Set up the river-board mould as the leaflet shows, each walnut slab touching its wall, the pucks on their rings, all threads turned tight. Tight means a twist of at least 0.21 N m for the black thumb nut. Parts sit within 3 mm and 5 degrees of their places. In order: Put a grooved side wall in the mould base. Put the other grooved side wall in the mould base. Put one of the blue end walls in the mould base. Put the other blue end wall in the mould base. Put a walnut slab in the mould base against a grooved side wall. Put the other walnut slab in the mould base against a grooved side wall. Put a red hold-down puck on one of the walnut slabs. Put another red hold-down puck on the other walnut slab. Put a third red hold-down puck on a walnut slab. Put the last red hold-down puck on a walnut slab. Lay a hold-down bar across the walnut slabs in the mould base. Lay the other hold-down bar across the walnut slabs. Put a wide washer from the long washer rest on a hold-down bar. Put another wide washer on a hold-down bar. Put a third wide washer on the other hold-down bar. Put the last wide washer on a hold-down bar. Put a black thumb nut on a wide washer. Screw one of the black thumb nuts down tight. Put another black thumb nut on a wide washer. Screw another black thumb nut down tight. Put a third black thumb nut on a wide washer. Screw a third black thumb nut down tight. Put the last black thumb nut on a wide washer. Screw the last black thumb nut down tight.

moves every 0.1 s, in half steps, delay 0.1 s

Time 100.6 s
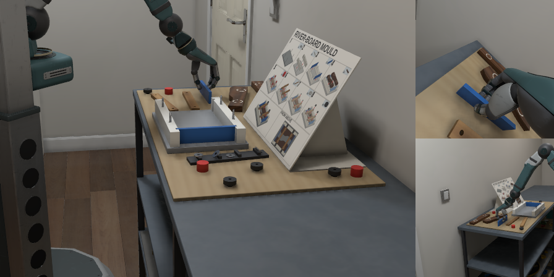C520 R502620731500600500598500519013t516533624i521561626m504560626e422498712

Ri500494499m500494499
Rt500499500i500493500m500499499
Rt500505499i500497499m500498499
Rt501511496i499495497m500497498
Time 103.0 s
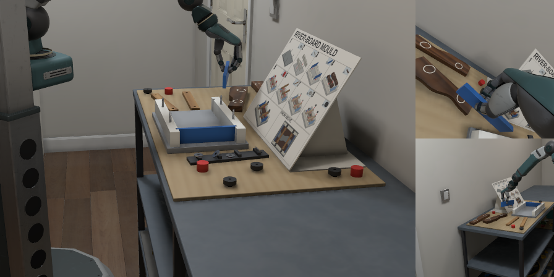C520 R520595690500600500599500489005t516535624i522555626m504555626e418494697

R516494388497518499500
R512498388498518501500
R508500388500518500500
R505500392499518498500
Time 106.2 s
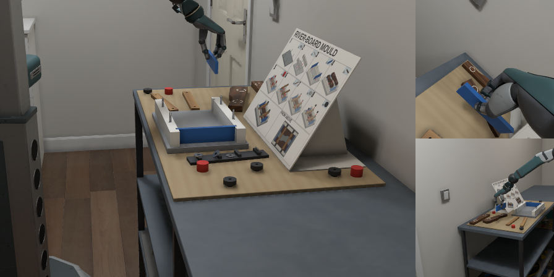C520 R506594735500600500597500524005t516535624i522555626m504555626e402501706

B557504574
B552504567
B545503557
B536502546
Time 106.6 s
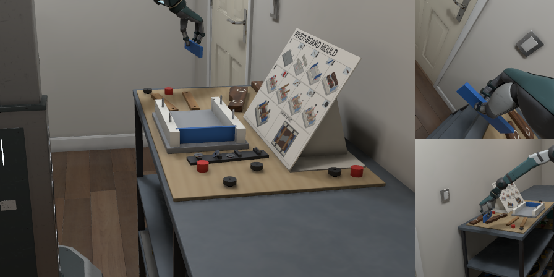C520 R487594791500600500590500544005t516535624i522555626m504555626e392501740

R499500497 B525502531
B514501517
R503498495 B505501503
B504501494
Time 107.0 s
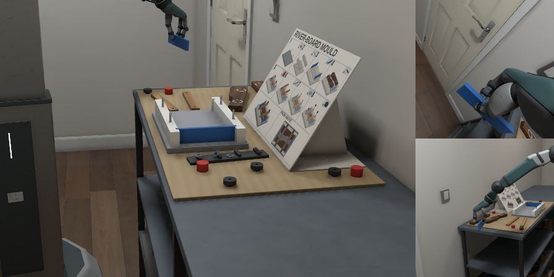C520 R473594817500600500585500553005t516535624i522555626m504555626e384501756

B508501488
B514501482
R498500504 B518500475
R501500498 B523500469
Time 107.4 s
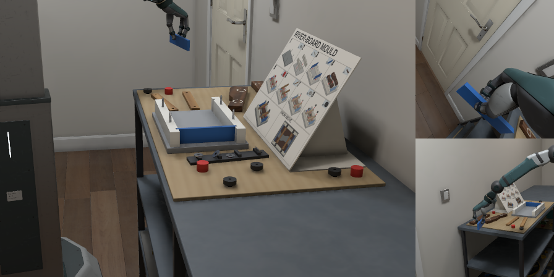C520 R475594816500600500586500551005t516535624i522555626m504555626e385501758

R502500496t500513496m500494497 B527500463
B532500457
B536499450
B541498444
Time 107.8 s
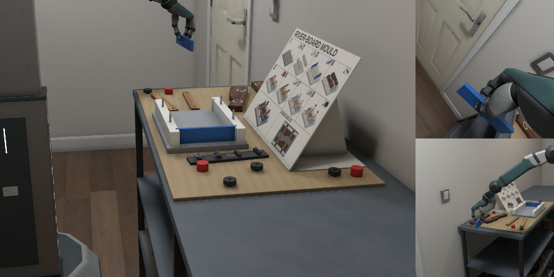C520 R481594813500600500590500543005t516535624i522555626m504555626e385501764

R502500501 B544498439
B548497436
R500500498 B551497432
B555496427
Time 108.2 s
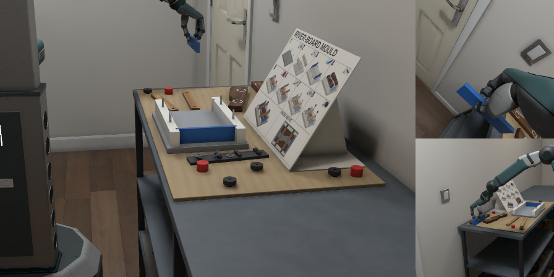C520 R491594806500600500596500528005t516535624i522555626m504555625e389501773

B557496424
B560495421
R502500500 B563495419
B566494416
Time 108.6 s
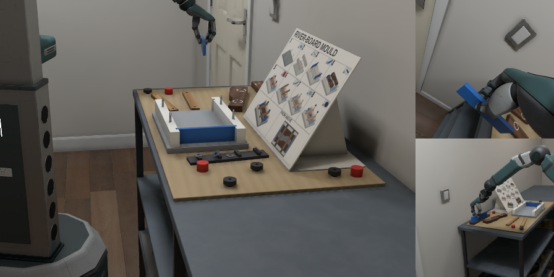C520 R502594795500600500600500507005t516535624i522555626m504555625e395501784

B567494415
B568494414
B569494414
R499500498 B570493412
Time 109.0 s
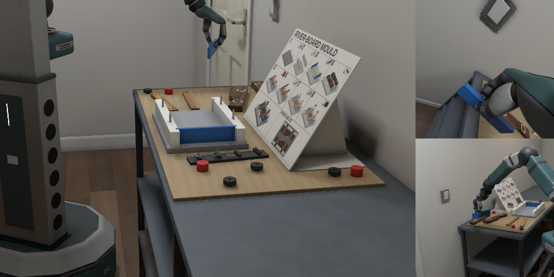C520 R511594780500600500598500482005t516535624i522555626m504555625e405501796

B571493411
B571493412
B571494414
R502500499500500500500 B571494414
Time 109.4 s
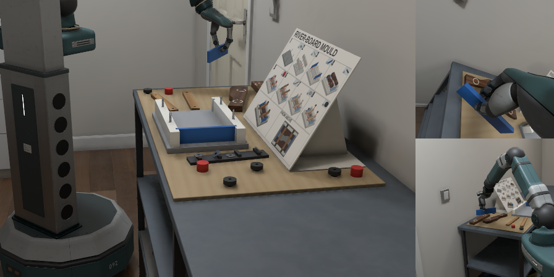C520 R517594762500600500590500457005t516535624i522555626m504555625e418501805

B570494414
B569493413
B567494416
B565494420
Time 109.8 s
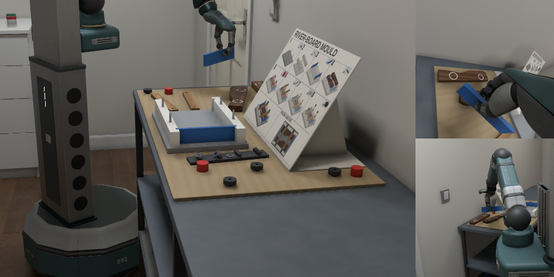C520 R518594744500600499576500436005t516535624i522555626m504555625e434501811

B563494423
B561494424
Rm501493496 B559495429
B556495433
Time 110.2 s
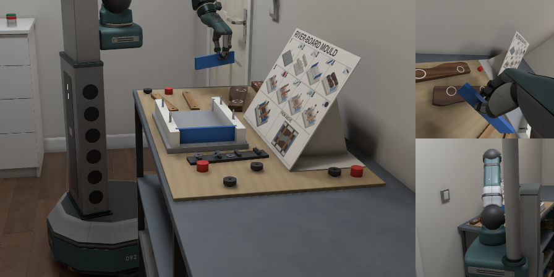C520 R515594727500600500559500419005t516535624i522555626m504555625e448501812

B552496438
R498498499 B549496442
B546497447
B542497452
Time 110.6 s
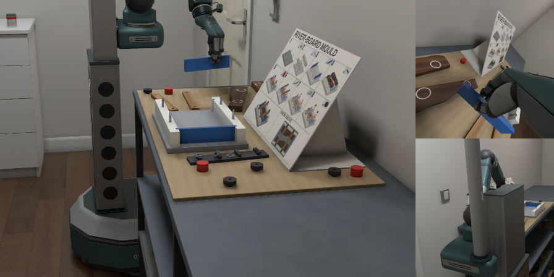C520 R509594714500600500542500409005t516535624i522555626m504554625e461501811

R500500500 B538498458
B534498463
R500500502 B530498469
B525499475
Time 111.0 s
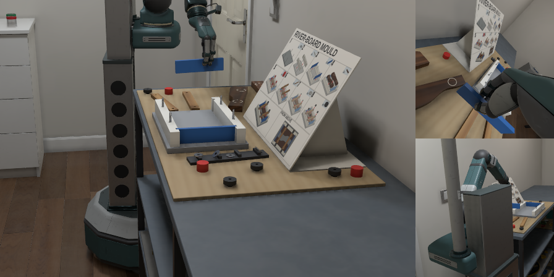C520 R504594706500600500530500404005t516535624i522555626m504554625e470501808

B520499482
B516499485
R500498500 B511499488
B506500494
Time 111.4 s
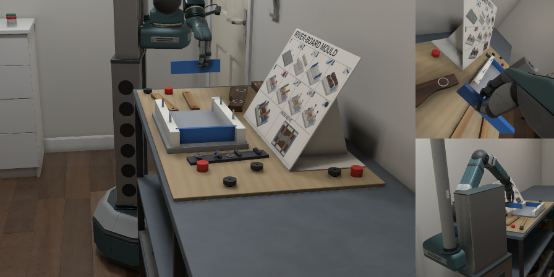C520 R501594702500600500521500402005t516535624i522555626m504554625e475501806

hold
R498500500
hold
hold
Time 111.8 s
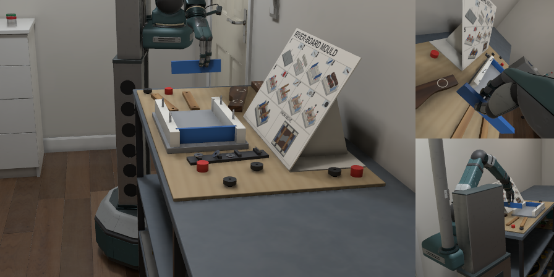C520 R501593701500600500520500402005t516535624i522555626m504554625e476501806

hold
hold
hold
hold
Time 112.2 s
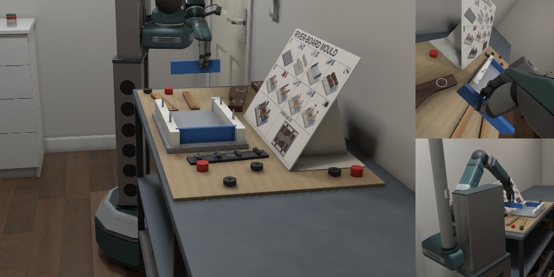C520 R501594701500600500520500402005t516535624i522555626m504554625e476501806

R498506470500498502500
R495514435500498504500
R491524407500496506500
R490526395500496506500m500494497
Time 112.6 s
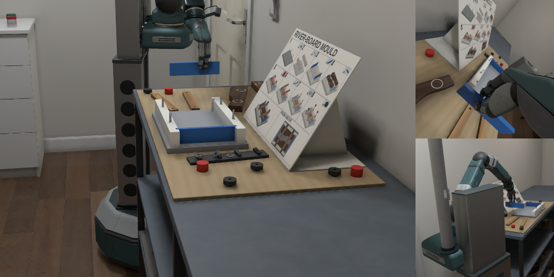C520 R500595695499600500521500402005t516535624i522555626m504554625e476505801

R487524391500496506500
R486524397498496506500
R488528425498496506500
R491530457
